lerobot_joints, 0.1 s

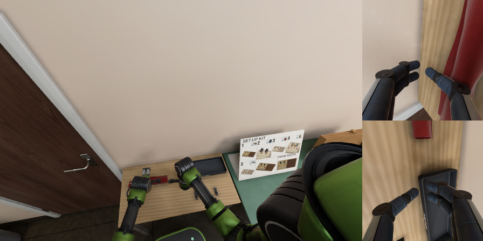R joints -18 -9 100 7 -106 27, 411 -127 927, 40 -6 -92, 91 -13 40, 14, tips 0 -16 145, 12 15 146, -12 15 146. L joints -23 -6 87 -3 -68 15, 521 72 910, 79 -12 -60, -59 9 -80, 10, tips 0 13 146, 12 -13 147, -12 -13 146. Torso joints 825. Base. Camera 105 -22 1828, 63 -19 -75, -29 -96 0
{"right_j1.pos": -17.7, "right_j2.pos": -9.0, "right_j3.pos": 100.2, "right_j4.pos": 7.4, "right_j5.pos": -105.8, "right_j6.pos": 27.1, "right_grip.pos": 11, "right_thumb_x.pos": 0.0, "right_thumb_y.pos": -15.8, "right_thumb_z.pos": 145.4, "right_index_x.pos": 11.5, "right_index_y.pos": 15.0, "right_index_z.pos": 146.2, "right_middle_x.pos": -11.5, "right_middle_y.pos": 14.9, "right_middle_z.pos": 146.2, "left_j1.pos": -22.7, "left_j2.pos": -5.8, "left_j3.pos": 87.0, "left_j4.pos": -3.4, "left_j5.pos": -68.3, "left_j6.pos": 15.0, "left_grip.pos": 8, "left_thumb_x.pos": 0.0, "left_thumb_y.pos": 13.4, "left_thumb_z.pos": 145.9, "left_index_x.pos": 11.5, "left_index_y.pos": -13.3, "left_index_z.pos": 147.0, "left_middle_x.pos": -11.5, "left_middle_y.pos": -13.2, "left_middle_z.pos": 146.2, "t1.pos": 824.6, "forward.pos": 0.0, "left.pos": 0.0, "turn_left.pos": 0.0}

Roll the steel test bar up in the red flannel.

{"right_j1.pos": -17.7, "right_j2.pos": -9.0, "right_j3.pos": 100.3, "right_j4.pos": 7.4, "right_j5.pos": -106.0, "right_j6.pos": 27.1, "right_grip.pos": 11, "right_thumb_x.pos": 0.0, "right_thumb_y.pos": -15.9, "right_thumb_z.pos": 145.5, "right_index_x.pos": 11.5, "right_index_y.pos": 14.8, "right_index_z.pos": 146.3, "right_middle_x.pos": -11.5, "right_middle_y.pos": 14.6, "right_middle_z.pos": 146.0, "left_j1.pos": -22.9, "left_j2.pos": -6.8, "left_j3.pos": 89.5, "left_j4.pos": -3.7, "left_j5.pos": -69.1, "left_j6.pos": 15.3, "left_grip.pos": 13, "left_thumb_x.pos": 0.0, "left_thumb_y.pos": 19.8, "left_thumb_z.pos": 146.8, "left_index_x.pos": 11.5, "left_index_y.pos": -12.8, "left_index_z.pos": 147.3, "left_middle_x.pos": -11.5, "left_middle_y.pos": -13.9, "left_middle_z.pos": 146.2, "t1.pos": 824.2, "forward.pos": 0.2, "left.pos": -0.1, "turn_left.pos": 0.0}
